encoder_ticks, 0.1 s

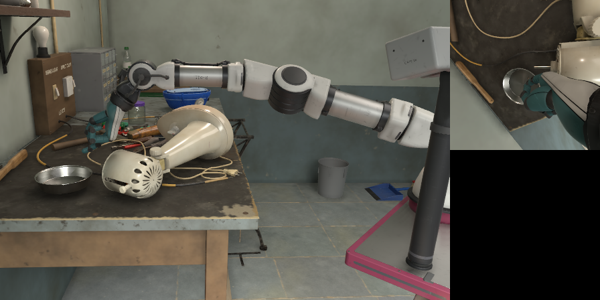R joints -23 72 56 29 128 -51 -17, 1047 463 166, 53 81 -25, 3 -31 -95, 0, tips 33 78 94, 29 110 121, 5 41 64, -10 38 59. Camera 87 989 457, 62 -73 -30, -76 -65 3
1790,2871,2685,2376,3499,1468,1855,0,33,78,94,29,110,121,5,41,64,-10,38,59

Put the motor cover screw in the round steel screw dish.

1722,2859,2603,2360,3455,1448,2112,0,33,78,94,29,110,121,5,40,64,-10,38,59
